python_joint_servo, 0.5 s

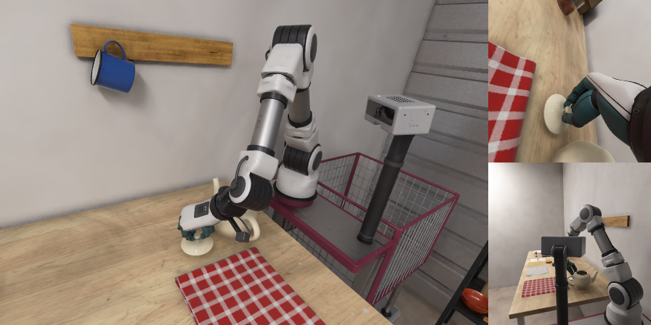R joints -18 27 13 117 -63 60 97, 746 6 46, -24 -40 -89, 86 -50 -1, 12, tips 14 31 125, 21 59 126, 4 57 125, -13 51 122. Camera 992 500 514, -55 -73 -41, -82 56 11
arm.servo_j([-0.321, 0.478, 0.233, 2.049, -1.104, 1.050, 1.690])
arm.gripper.move(0.012)
arm.move_thumb(0.014, 0.031, 0.125)
arm.move_index(0.021, 0.059, 0.126)
arm.move_middle(0.004, 0.057, 0.125)
arm.move_ring(-0.013, 0.051, 0.122)

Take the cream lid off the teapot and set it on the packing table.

arm.servo_j([-0.325, 0.492, 0.228, 2.053, -1.116, 1.039, 1.711])
arm.gripper.move(0.020)
arm.move_thumb(0.015, 0.026, 0.125)
arm.move_index(0.021, 0.064, 0.126)
arm.move_middle(0.004, 0.062, 0.125)
arm.move_ring(-0.013, 0.056, 0.122)
